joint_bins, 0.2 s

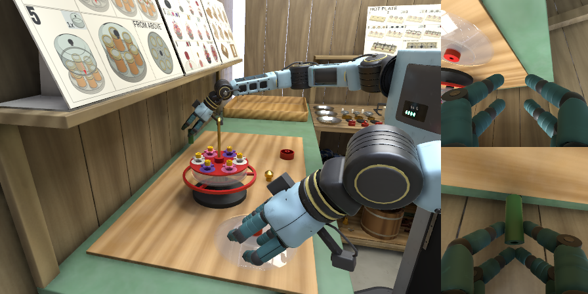R joints 71 72 -78 67 -103 40 105, 617 -587 95, 65 -18 -74, 27 96 0, 15, tips 18 -16 130, 19 15 131, -19 7 127, -19 -6 128. L joints 81 52 -82 92 -86 49 75, 609 150 146, 43 -52 -74, 77 64 0, 24, tips 18 20 131, 19 -20 131, -19 -20 131, -19 21 131. Torso joints 648. Base. Camera 731 470 427, -22 -91 -36, -97 23 -1

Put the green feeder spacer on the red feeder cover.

131 138 129 152 120 135 140 1 128 128 128 128 128 128 128 128 128 128 128 128 128 128 128 128 128 128 128 56 128 128 128 128 128 128 128 128 128 128 128 128 128 128 128 128
